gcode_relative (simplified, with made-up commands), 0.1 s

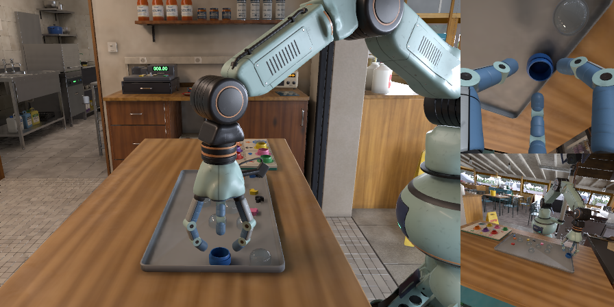R 406 473 54, 0 1 -100, -37 93 1, 52, tips 0 -34 147, 30 17 146, -29 17 146. Base. Camera 177 991 389, 36 -89 -30, -93 -37 -1

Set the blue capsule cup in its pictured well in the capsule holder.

G91 G1 X-0.1 Y0.4 Z-1.9 A0.0 B0.0 C0.0 S51.9
